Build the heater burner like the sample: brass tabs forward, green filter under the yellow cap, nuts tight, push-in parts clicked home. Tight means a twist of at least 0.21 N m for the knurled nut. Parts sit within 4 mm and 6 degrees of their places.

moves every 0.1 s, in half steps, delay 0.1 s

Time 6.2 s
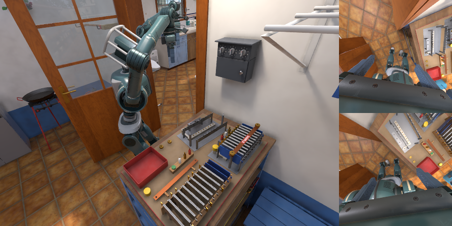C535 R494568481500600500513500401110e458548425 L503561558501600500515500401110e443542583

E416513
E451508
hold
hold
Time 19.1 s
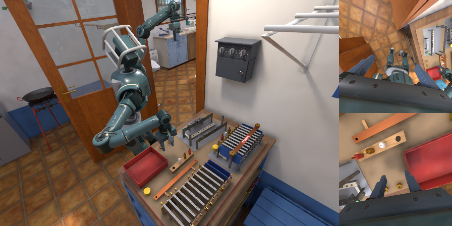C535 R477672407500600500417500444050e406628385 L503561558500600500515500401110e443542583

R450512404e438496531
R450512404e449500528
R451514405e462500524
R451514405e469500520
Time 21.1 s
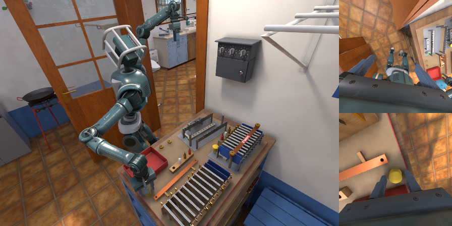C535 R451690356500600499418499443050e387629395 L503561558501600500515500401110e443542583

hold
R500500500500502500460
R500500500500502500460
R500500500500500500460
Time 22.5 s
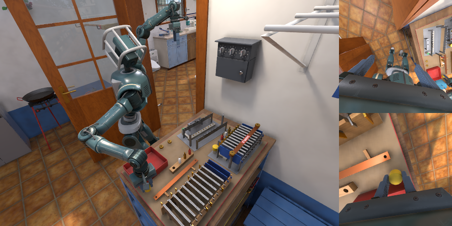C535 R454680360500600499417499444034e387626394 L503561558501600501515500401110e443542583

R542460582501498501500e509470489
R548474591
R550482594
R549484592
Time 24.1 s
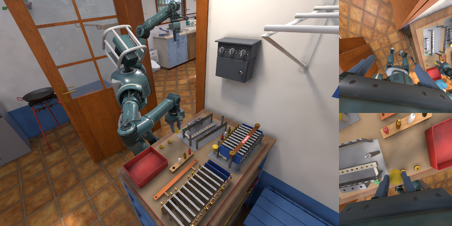C535 R493662438499600499418499443034e446613381 L503561558501600501515501401110e443542583

R548508588e609482542
R536538565e578490536
R524562541
R510562518
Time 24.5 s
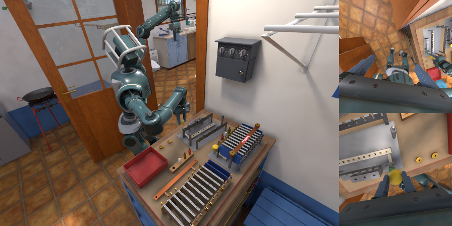C535 R503666457499600499418499443034e472610391 L503561558501600500515500401110e443542583

R503546506
R500524500
hold
hold
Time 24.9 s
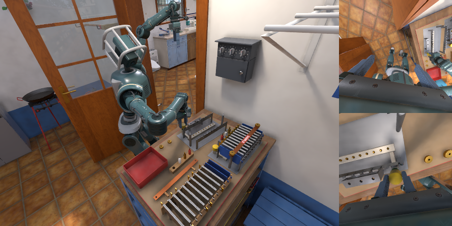C535 R504675459500600499418499443034e472612391 L503561558501600501515500401110e443542583

hold
R500510497
R501520499500502500500
R501522499
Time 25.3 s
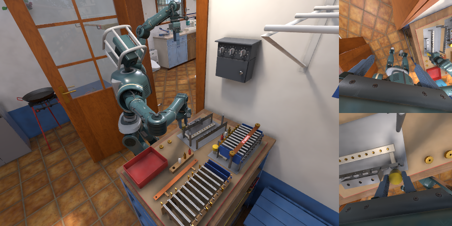C535 R504677459500600499417499444034e472613391 L503561558501600500515500401110e443542583

R500518500
R500516500
R500514500
R500510500
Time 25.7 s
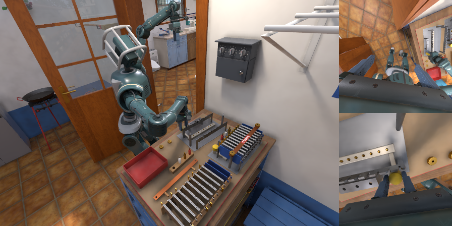C535 R504680459500600499417499444034e473614392 L503561558501600500515500401110e443542583

hold
hold
hold
R500510500
R500520500
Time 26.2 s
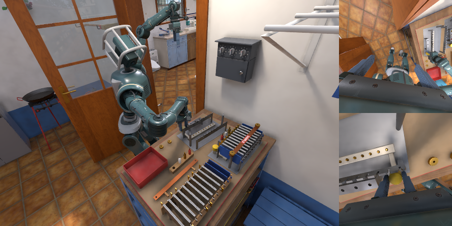C535 R504681459500600499417499444034e473615392 L503561558501600500515500401110e443542583

R500526500
R500530497
R500520497
R500506497
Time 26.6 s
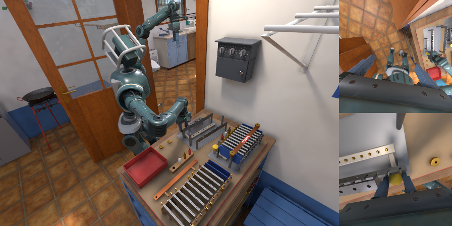C535 R504683459501600499417500444035e473615392 L503561558501600500515500401110e443542583

R499496499
R499488499
hold
hold
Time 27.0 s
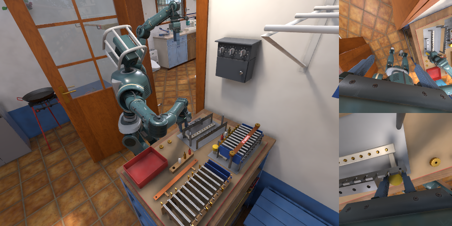C535 R504683458500600499417500444034e473615391 L504561557500600501515500401110e443542583

hold
R499492501
hold
R499496501
R499500501500500500510
hold
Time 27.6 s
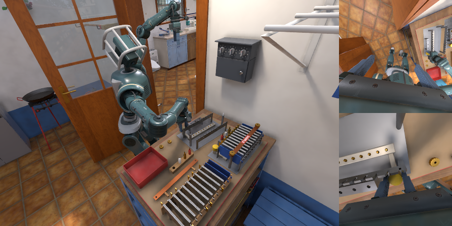C535 R504683459500600499417499444034e473615392 L503561557500600501515500401110e443542583

hold
hold
hold
hold
R499478499
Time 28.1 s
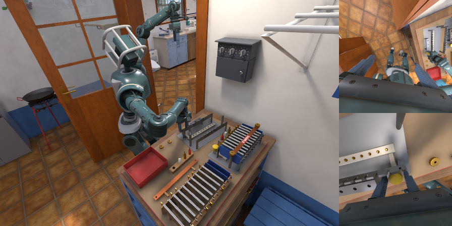C535 R504682459500600499417500444044e473615392 L503561558501600501515500401110e443542583

R499452499
R499428490
R497418475500500500484
R496426448
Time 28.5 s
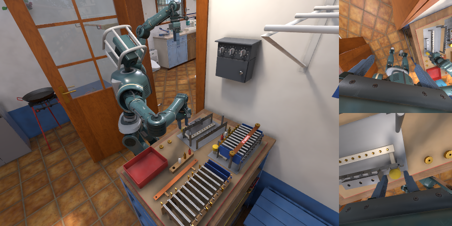C535 R504673458500600499417500444044e471612390 L503561558501600500515500401110e443542583

R496444422
R495468404
R493488397500498500500
R495498395
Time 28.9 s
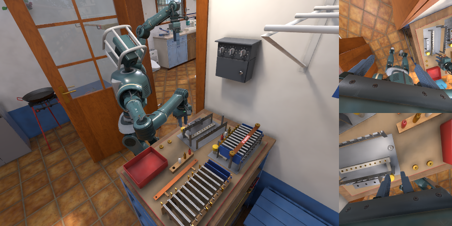C535 R503660439500600500417500444028e451612382 L503561558500600500515500401110e443542583

R495502395
R495508395500500500500e429514491
R495516398e439518495 Le501504496
R495530409
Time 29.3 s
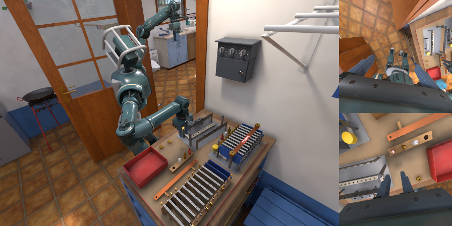C535 R503661416500600500417500444028e436615379 L503561558501600500515500401110e443543583

R496544428500500500500
R499548456
R502540482
R501522496
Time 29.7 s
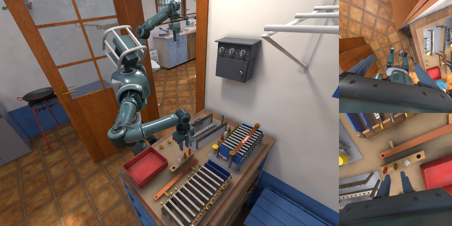C535 R502670403500600500418500443028e431616379 L503561557501600500515500401110e443543583

hold
hold
hold
R500500500
R500512500
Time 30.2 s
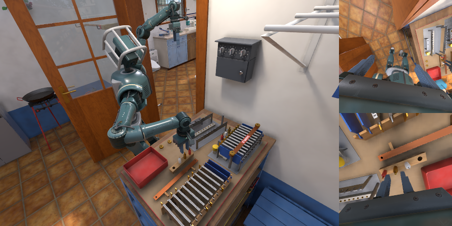C535 R502672402500600500418500443028e431616379 L503561558501600500515500401110e443543583

R499534501499500501500
R500550500
R500558500497502500500
R500550500
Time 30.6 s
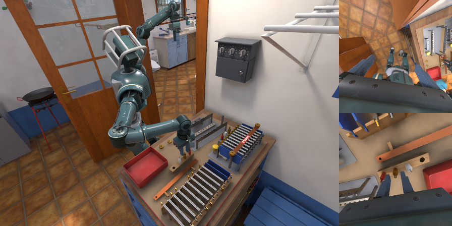C535 R502680402499600499417499444028e432615379 L503561558501600500515500401110e443543583

R500534500500500500500
R500516500
R500506500
hold
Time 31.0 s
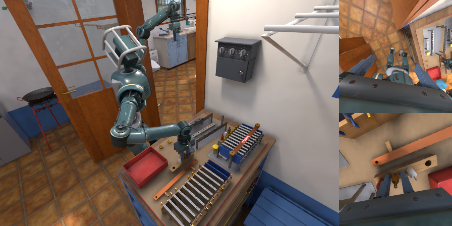C535 R502686402499600499417499444028e433615379 L503561558501600500515500401110e443543583

hold
R500500500500500500472
hold
hold
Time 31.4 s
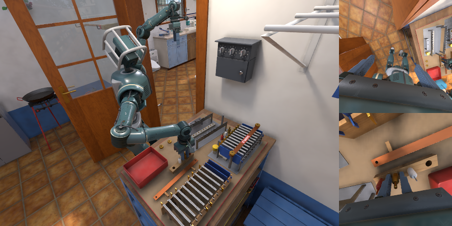C535 R502686402499600499417499444018e433615379 L503561558501600500515500401110e443543583

hold
hold
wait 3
R500476500
R500450500
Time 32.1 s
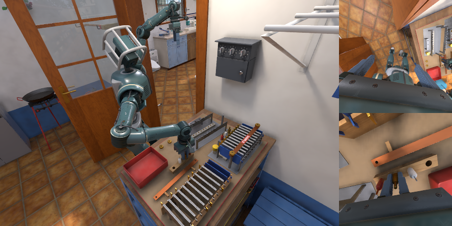C535 R502684402499600499417499444015e432615379 L503561557500600501515500401110e443543583

R499424501e489506503
R501406504e494510500
R507398516
R514404531
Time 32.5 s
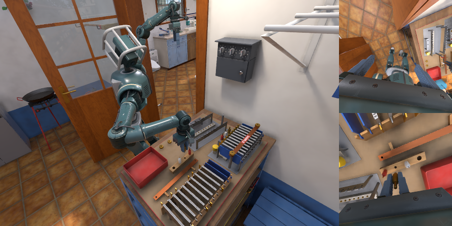C535 R502668403500600499417499444015e431616379 L503561557501600501515500401110e443542583

R525426557
R535450581
R542478594
R543500598
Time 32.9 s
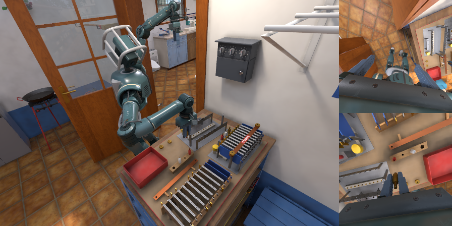C535 R509653420499600498417498444015e447612381 L503561558501600501515500401110e443542583

R542510599
R543514598
R543514598e590484540
R543514598e586478547
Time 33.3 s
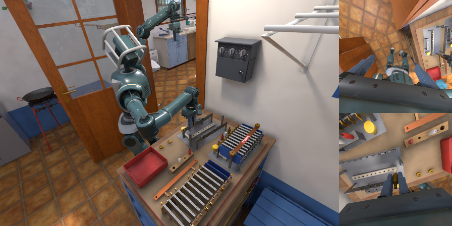C535 R518656442499600499417498444015e467609388 L503561557501600501515501401110e442542583

R545516599501498499500e585484554 Le503504500
R545514596
R543518598
R541522595
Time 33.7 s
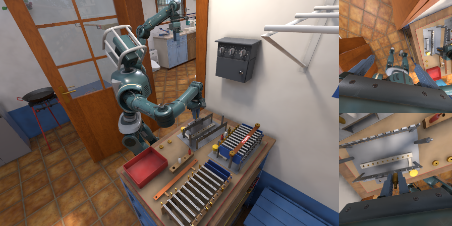C535 R527660464499600499418499443015e485607402 L503561558501600501515500401110e443542583

R539532588
R534542574
R521544547
R510538521
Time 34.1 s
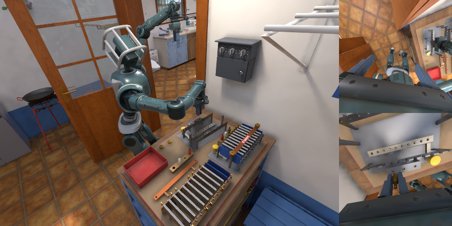C535 R534668480499600499418499443015e496610415 L503561558501600501515500401110e443542583

R503522506
hold
hold
hold
hold
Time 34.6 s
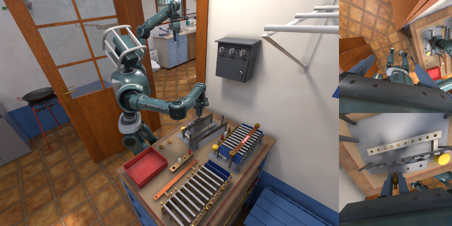C535 R534671481500600499418499443015e497611416 L503561558501600500515500401110e443542583

R503510500
R504520499499502499500
R501522499
R500518500
